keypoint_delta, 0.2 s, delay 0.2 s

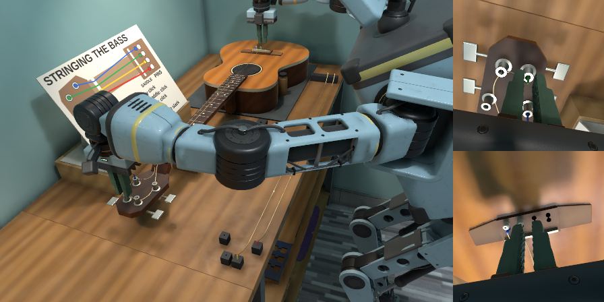R 109 525 1482, 1 100 0, 92 -1 -40, 11. L -283 558 642, 0 100 1, -92 0 40, 12. Base. Camera 676, -4 59 81, 100 8 0

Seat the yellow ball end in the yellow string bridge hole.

R581493467493500506506500500 L509477495500500501500501501 B500500500
